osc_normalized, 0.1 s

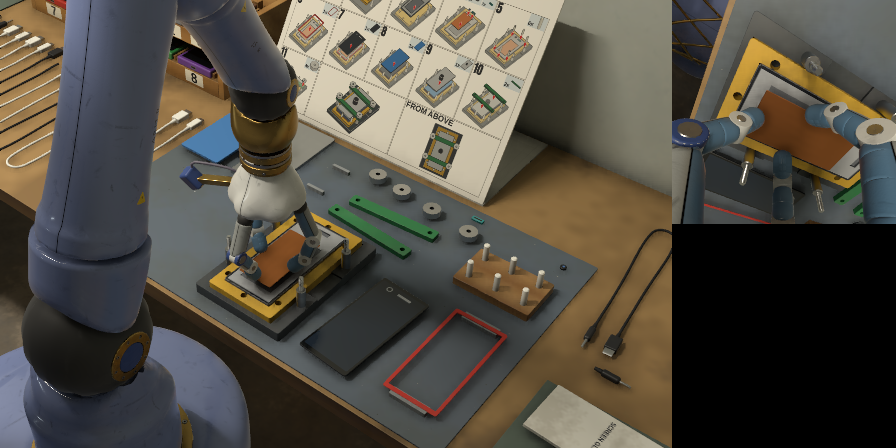R 378 75 52, 0 0 -100, 100 1 0, 42, tips 0 -27 146, 26 14 147, -27 14 147. Base. Camera -268 -530 865, 60 47 -65, 63 -78 2

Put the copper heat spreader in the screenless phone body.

[-0.002, -0.001, -0.015, -0.012, 0.029, -0.001, 0.61, 0.000, 0.000, 0.000, 0.000, 0.000, 0.000, 0.000, 0.000, 0.000, 0.000, 0.000, 0.000]
